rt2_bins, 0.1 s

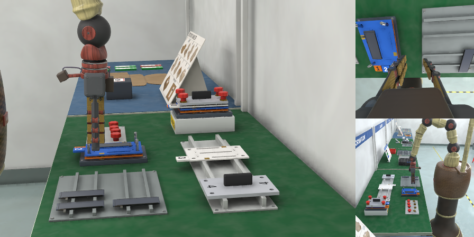R 435 -70 891, -4 4 -100, -1 -100 -4, 50. Base. Camera 469 -1563 1277, 12 97 -22, 99 -12 -2

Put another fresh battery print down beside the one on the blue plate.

0 124 109 127 128 128 128 158 128 128 128
